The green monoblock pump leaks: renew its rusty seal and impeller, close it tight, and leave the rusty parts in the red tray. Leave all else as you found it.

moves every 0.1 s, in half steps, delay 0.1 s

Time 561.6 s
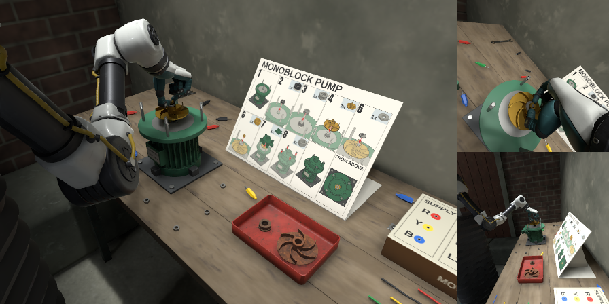C535 R462601451500600499537500593007t518531607i518562608m507545563r490542556l478542551e451582354

R494496500500390500500m500499506r500499502l500499504
R496496501501396502500m500498507r500498506l500499503
R496494501501400502500t499505500i500495500m500499509r500498509l501498507
R496494501500400502500
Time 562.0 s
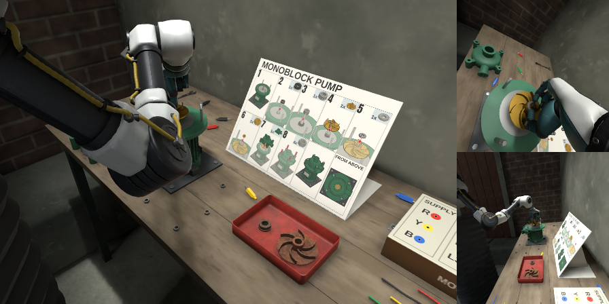C535 R461602451501600499462501592009t518530606i518564608m507544568r490541559l478540554e471572353

R496494501500400502500i500495500
R496494501501414502500i500500499
R494494499501434502500t500500499i500497498r500500499
R497494497500486502500t500503497i501494496m500500497r500500497l500501498
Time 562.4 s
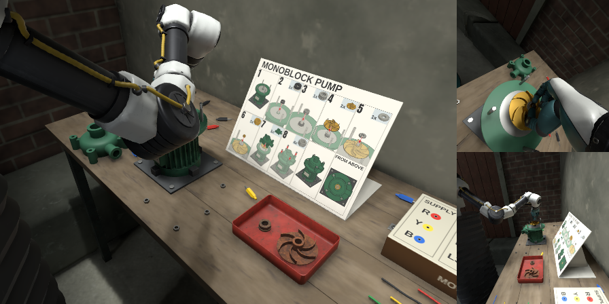C535 R461602452501600500412501547003t517534606i518560608m507543574r490540566l479539559e471565366

R499496498500536500500t501505497i502492497l501500497
R501496496500572500500t501502499i501497499m500500497r500500497l501500497
R501498496500592500500t501503499i501496499m500500497r500500497l501501497
R499498496500598500500t500503498i500495497m500500497r500500497l501500497
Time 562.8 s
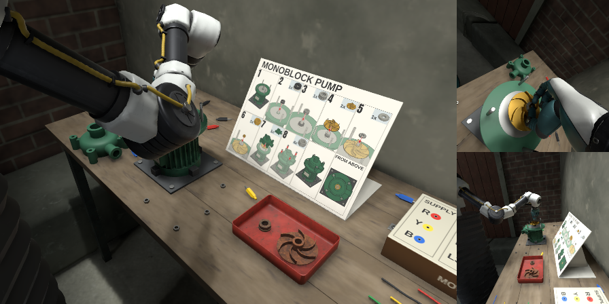C535 R461601452500600500420500560002t518534605i519558607m507543571r490540563l479539557e473566362

R499498496500600500500t500504498i500494496m500500497r500500497l500500498
R499498496502600500500t500507498i501491496m500500497r500500497l500500498
R499498496502606499500t501507497i502490495m500500497l500501498
R499498496500608498500m500500497r500501498
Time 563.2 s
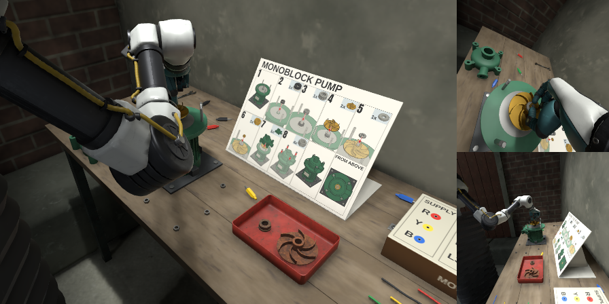C535 R461601452499600500480500598001t518535605i518559607m507543567r490540559l479539554e468574352

R499500496500612500500i502489495m500500497l500501499
R499500496500612500500m500501498l500501499
R497500495499594498500t500508497r499501499
R497500495499570498500t500506497i502492495
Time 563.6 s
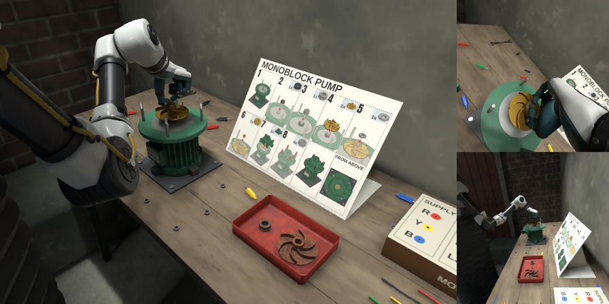C535 R461601451499600501556500583002t519534606i518558608m507544564r491541557l479541552e446582356

R497500495499520498500t500502499i501497498r500501500
R499500498498468500500t500499500i500501500m500499500r501499501
R500500498500426500500t500496501i499503500
R500498500500400500500t500495501i499505500
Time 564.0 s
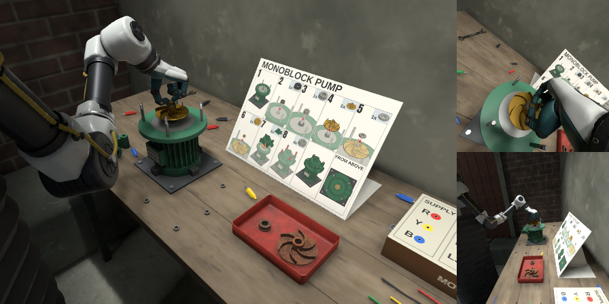C535 R461601451500600500570500572002t519534605i519558608m507544563r490541557l479541552e440582359

R498496500500390500500t500496501
R496494501500390500500t500499500i500503500m500500503r500500501l500499502
R494496500502392500500m500500506r499499502l500499504
R494496500501398502500t499501500i500501500m500500506r499501505l500499503
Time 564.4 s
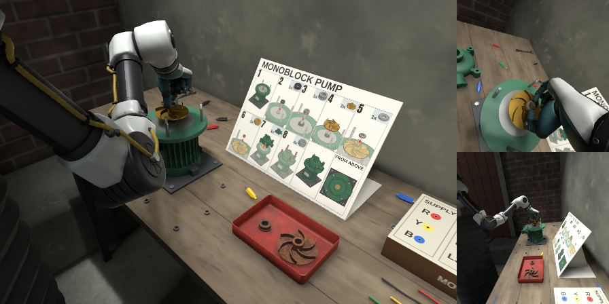C535 R462602451501600499501501600009t518529607i518563608m507543564r491540558l479541552e462578352

R496494501500400502500t499505500i500495500m499500508r499500507l500499506
R498494501500400502500
R496494501501400502500t500504500i501495500
R496494499501412502500t500501500i500499500
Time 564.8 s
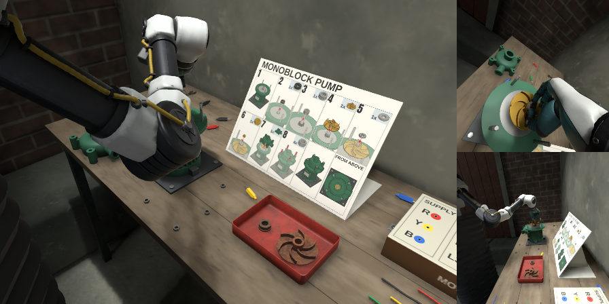C535 R461602452501600499434501575004t518533606i518561608m506543573r490540565l478539559e473568358

R496494499501428502500t500500498i500497498m500501500
R496496499500476502500t500504497i501494497m500500497r500500497l501500498
R498496500500528500500t501506497i502493496
R501496496500568500500i501494497m500500497r500500497l501501497
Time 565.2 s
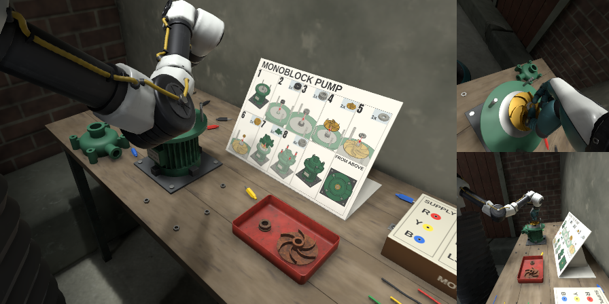C535 R461601452500600500407500538002t518533605i518558607m506543573r490540565l478539559e470564368

R501498496500588500500t500507497i501492496m500500497r500500497l501501497
R501498496500598500500t500508497i501491496m500500497
R499498496500600500500i502490495m500500497r500500497l500500498
R499498496500602500500m500500497r500501497l500500498
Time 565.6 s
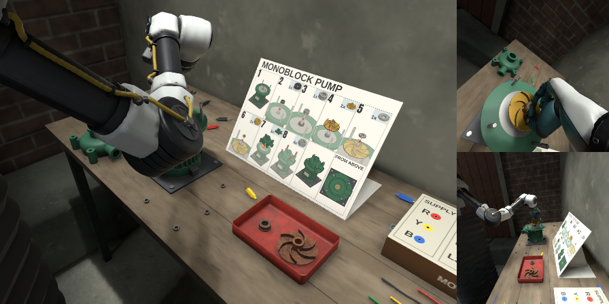C535 R461601452500600500443501582001t518535606i518559608m506543569r490540561l479540555e473569356

R499500496500604500500m500500497l500500498
R499500496500608498500m500500497r500501498l500501498
R499500496500610498500
R499500496500612498500m500501498r500501498l500501498
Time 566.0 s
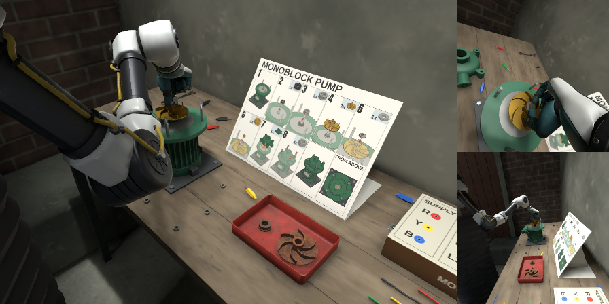C535 R461601452499600500514500599001t518535606i519559608m506543565r490541558l478540553e459579352

R499500496500600498500
R499498496499578498500
R499498496499548498500m500501499r500502499
R499498496500522500500
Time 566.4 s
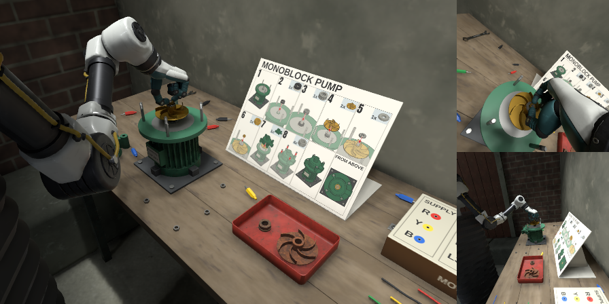C535 R461601451500600500575500566002t518535606i519558608m506544563r490542556l478541551e439582360

R499498496500506500500
hold
R499496498500500500500
hold
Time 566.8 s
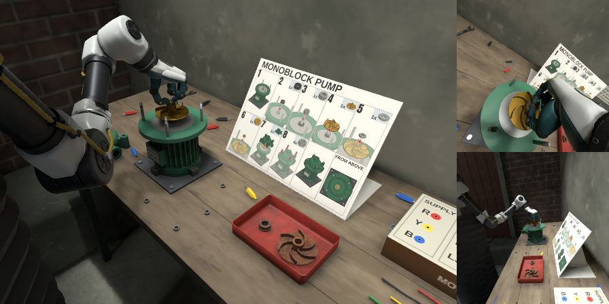C535 R461601451500600500581500559002t518535606i519558608m506545562r490543556l478541551e436582361

hold
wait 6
R499498498500474498500t500505498i501494497
R499498498500446498500t500501500i500499500
R500500498500418500500t500498500i500502500
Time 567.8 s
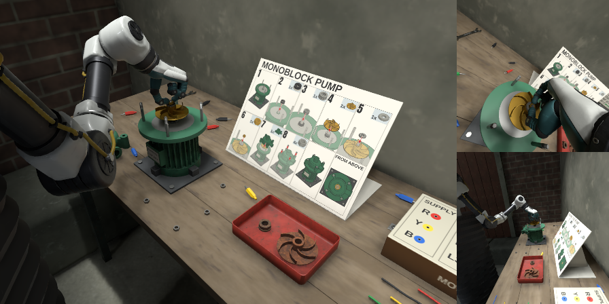C535 R461601451500600500573500568002t518534606i519558608m506545562r490543556l478541551e438582360

R500500500500398500500t500496500i500504500
R498498500500390500500t500495502i500505500
R496496501500388502500t500497500
R494496500500392502500t500499500i499503500m500500501
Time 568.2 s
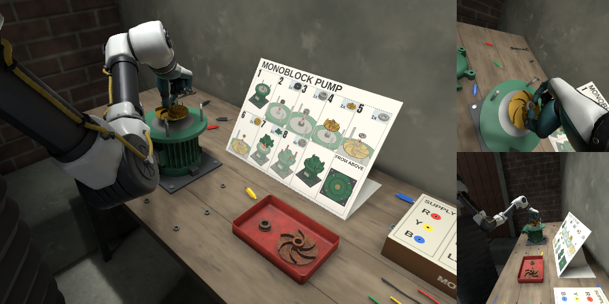C535 R462602451501600499510501600008t518530607i519562608m506545562r490543556l478541551e457580352

R494496500501396502500i499503500
R494494500501400502500t500505500i500495500m500498512r500497510l501498509
R496492501501400502500t499505500i500495500
R496494501501402502500i500499499
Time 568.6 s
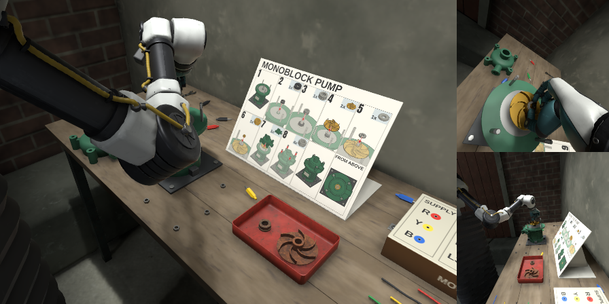C535 R461602452501600499439501580006t518532606i518563609m506543569r490541561l479540556e472570355

R498494500500414502500t500501500i500501499
R496494499500434502500t500499499i501495498m500501500
R496494499500480502500t500503497i501492497m500500497r500500498l500500498
R496496499500530500500t500506496i501490496r500500497
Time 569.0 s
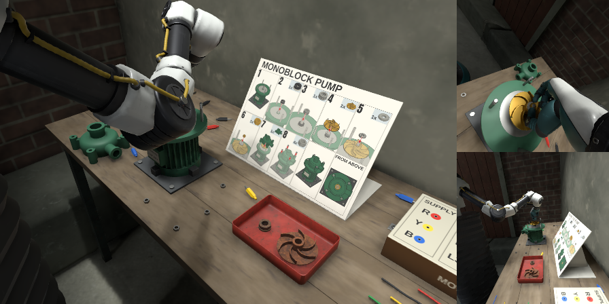C535 R461601452500600500407500537004t518533606i518560607m506543574r490540566l479539560e470564368

R499498496500570500500i501494497m500500497r500500497l501500497
R501498496500590500500t501508497i502492497m500500497r500500497
R501498496500598500500t501508497i502491496m500500497r500500497l501500498
R499498496502600500500m500500497r500500497l500500498
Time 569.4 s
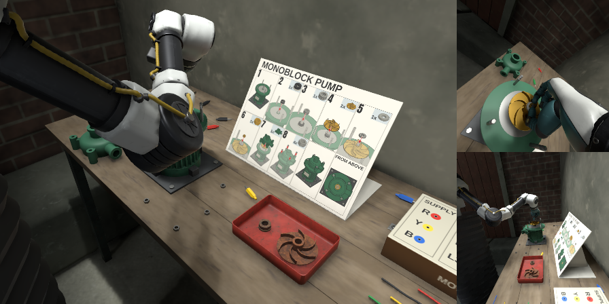C535 R461601452500600499437501578002t518534605i519559608m506543570r490540562l479539556e473567359

R497500495502600500500m500500497r500500497l500500498
R497500495500606500500
R497500495500608500500m500500497r500501497l500501498
R497500495500612498500
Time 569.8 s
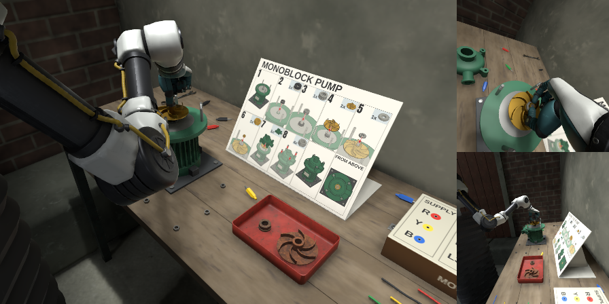C535 R461601452499600500507500600001t518535606i519559608m506543566r490540559l479539554e464577351

R497500495499612498500
R497500497499598498500m500501498r499501499l500501498
R497500497499576498500t500505498i501492496m500501499l500501499
R496498499500526500500t500502499i500497498r500501500
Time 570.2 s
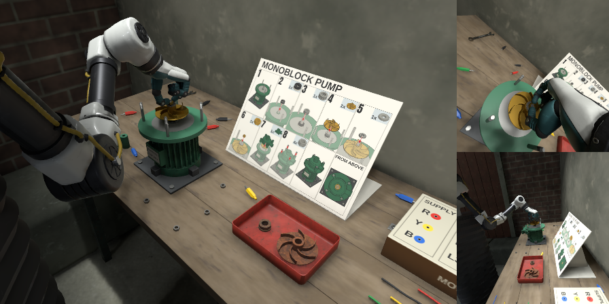C535 R461601451500600500572500569001t518535605i519559608m506544563r490541557l479541552e441583358

R498498500500472500500t500499500i500501500m500499501r501499501l500499501
R498500500500428500500t501497501i500503500
R500498500500402500500t500495501i500505500
R498496500500392500500
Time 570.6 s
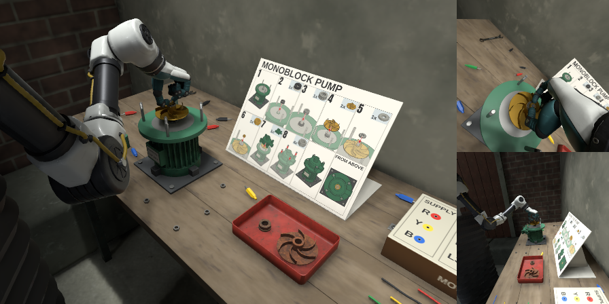C535 R461602451500600500551500586004t519533606i519561608m506543564r491541557l478540552e444583356

R496494501500390500500t500499500i500503500m500500502r500500501l501500501
R496494501500392500500i499501500m500500506r499500503l501499504
R496494501501398502500t499500500m500500506r499499504l500499503
R496496501501398502500t499505500i499495500m500501508r499500507l500499506
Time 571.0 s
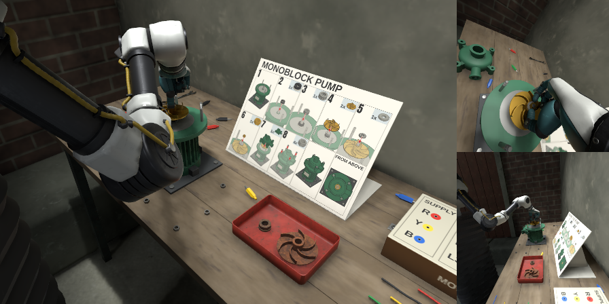C535 R461602451501600499474501597008t518531606i518564608m506543568r490540560l479539555e466576352

R498496501500402502500i500495500
R498494501500402502500i501495500
R496494499501412502500t500497500m500500501
R496494499501426502500t500500499i500498499m500500499l500500499
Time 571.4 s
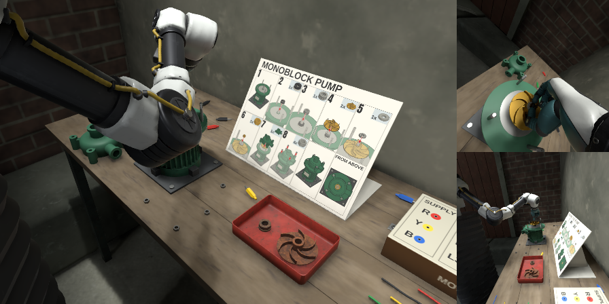C535 R461602452501600500418501557003t518534606i518560608m506544574r490540566l479539560e473567361

R496496499500452502500t500504497i500495497m500500497r500500497l501500498
R496496499500480500500t501508496i501493495l501500497
Rt501505498i501495497m500500497r500500497
R499496498500500500500t501504499i501496498m500500497r500500497l501500497
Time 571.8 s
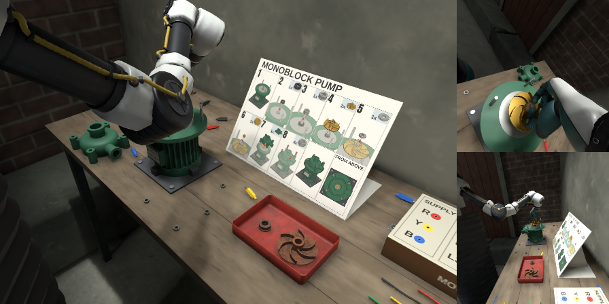C535 R460602452500600500405500531002t518534605i518558607m506544572r490540563l479539557e469563370

Rt500501500i500498499m500500497
Rt500501499m500500497r500500497l501501498
Rm500500497r500501497l500500498
R499498498500508500500t500504498i501496497m500500497l500501498
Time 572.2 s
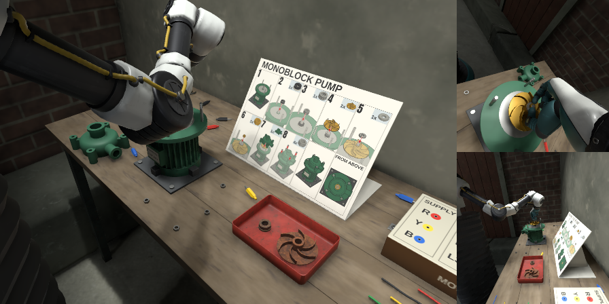C535 R461601452500600500405500531002t518534606i518558607m506544568r490540560l479539554e469563371

R499502498500520500500t500505498i501495497m500500497r500501498
R499506498500532498500t500506497i501493496m500500497r500501498l500501499
R499508498500538498500t501508496i502491495m500501498l500501499
R499510498500542500500t501510495i502490494l500501499
